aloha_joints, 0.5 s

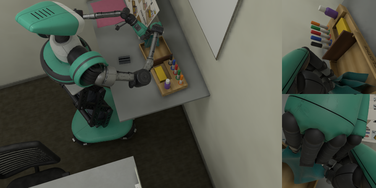R joints 51 29 -54 80 63 -59 -42, 569 -80 138, 25 -12 -96, 31 95 -4, 0, tips 16 51 121, 23 60 127, 5 39 120, -13 47 122, -27 49 109. L joints 37 19 -47 90 63 -58 -65, 494 -52 141, 42 -16 -89, 14 98 -11, 0, tips 12 -40 123, 21 -50 126, 2 -52 127, -12 -47 122, -27 -49 109. Torso joints 447. Base. Camera -179 -951 1761, 22 34 -92, 78 -62 -4
[0.646, 0.337, -0.816, 1.574, 1.093, -1.016, -1.138, 0.00, 0.012, -0.040, 0.123, 0.021, -0.050, 0.126, 0.002, -0.052, 0.127, -0.012, -0.047, 0.122, -0.027, -0.049, 0.109, 0.883, 0.507, -0.940, 1.395, 1.105, -1.035, -0.734, 0.00, 0.016, 0.051, 0.121, 0.023, 0.060, 0.127, 0.005, 0.039, 0.120, -0.013, 0.047, 0.122, -0.027, 0.049, 0.109, 0.447, 0.000, 0.000, 0.000]

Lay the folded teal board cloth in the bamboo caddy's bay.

[0.607, 0.280, -0.863, 1.497, 1.044, -0.934, -1.165, 0.00, 0.020, -0.080, 0.100, 0.018, -0.026, 0.113, 0.005, -0.037, 0.118, -0.012, -0.048, 0.122, -0.027, -0.049, 0.109, 0.808, 0.547, -0.937, 1.382, 1.119, -0.962, -0.802, 0.00, 0.021, 0.081, 0.101, 0.019, 0.030, 0.113, 0.005, 0.037, 0.119, -0.013, 0.047, 0.122, -0.027, 0.049, 0.109, 0.447, 0.000, 0.000, 0.000]
